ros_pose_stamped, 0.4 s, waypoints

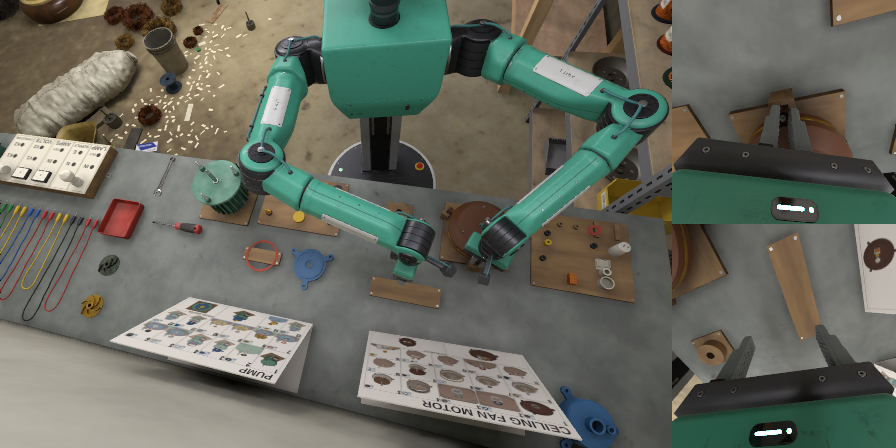R 632 46 934, 0 0 -100, 93 -36 0, 80. L 598 255 853, 0 0 -100, -56 -83 0, 12. Base. Camera 864 -38 1810, -38 -11 -92, -2 99 -12
right_pose: {position: {x: 0.6320, y: 0.0461, z: 0.9342}, orientation: {x: -0.825, y: -0.565, z: -0.002, w: 0.001}}
right_gripper: {position: 0.0801}
left_pose: {position: {x: 0.5979, y: 0.2553, z: 0.8525}, orientation: {x: -0.956, y: 0.292, z: 0.000, w: 0.000}}
left_gripper: {position: 0.0120}
base: {forward: 0.0000, left: 0.0000, turn_left: 0.000}

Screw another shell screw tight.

right_pose: {position: {x: 0.6325, y: 0.0462, z: 0.9343}, orientation: {x: -0.825, y: -0.565, z: -0.002, w: 0.001}}
left_pose: {position: {x: 0.5991, y: 0.2616, z: 0.8527}, orientation: {x: -0.989, y: -0.146, z: 0.001, w: -0.001}}
base: {forward: 0.0002, left: -0.0001, turn_left: 0.000}
